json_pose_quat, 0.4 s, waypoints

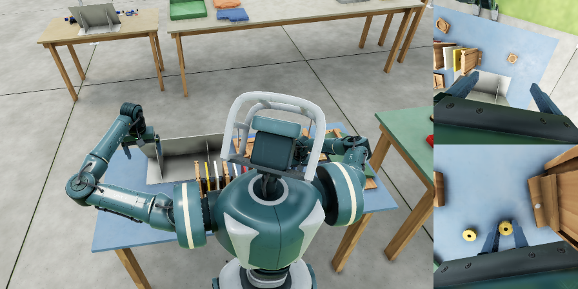R 511 -309 22, 0 0 -100, 10 99 0, 27. L 430 380 376, 0 0 -100, 0 100 0, 110. Base. Camera -424 159 1203, 72 -6 -69, -13 -99 -5
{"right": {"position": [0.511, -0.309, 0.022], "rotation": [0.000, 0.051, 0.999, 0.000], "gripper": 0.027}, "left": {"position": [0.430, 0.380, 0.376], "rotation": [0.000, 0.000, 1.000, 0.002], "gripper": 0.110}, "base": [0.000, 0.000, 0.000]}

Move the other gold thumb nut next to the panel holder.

{"right": {"position": [0.511, -0.309, 0.015], "gripper": 0.000}}
